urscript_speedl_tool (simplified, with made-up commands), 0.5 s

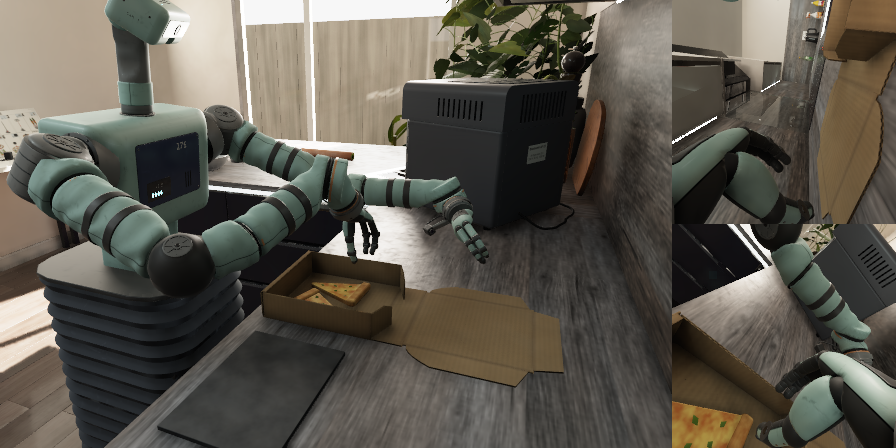R 46 373 854, 8 100 -4, 59 -1 81, 37, tips 13 13 105, 17 61 105, 4 64 105. L 284 379 843, 42 67 -61, 32 52 79, 45, tips 13 -11 105, 18 -68 106, 4 -68 105. Base. Camera 456, 0 34 94, 100 1 0

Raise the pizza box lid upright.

right: speedl(in_tool([0.008, 0.061, 0.008, -0.03, -0.13, -0.44]), a=5)
right: rq_move(193)
right: set_thumb([0.000, 0.015, -0.004])
right: set_index([0.000, -0.009, -0.002])
right: set_middle([0.000, -0.010, -0.002])
left: speedl(in_tool([0.000, 0.000, 0.000, 0.00, 0.00, 0.00]), a=5)
left: rq_move(179)
left: set_thumb([0.001, -0.041, -0.006])
left: set_index([0.000, 0.033, -0.004])
left: set_middle([0.000, 0.021, -0.002])
set_base([0.000, 0.000, 0.000])
